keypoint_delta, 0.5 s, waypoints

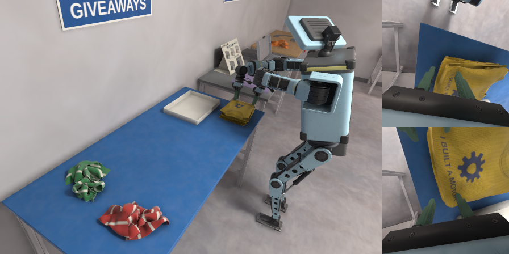R 412 817 1663, -4 96 -28, -44 -27 -86, 49. L 534 817 1596, -23 96 -18, -44 -27 -86, 48. Base. Camera 1694, 4 56 83, 100 -8 0

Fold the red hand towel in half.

R486427479525495539518520537 L487427472518520539525495541 B500500500
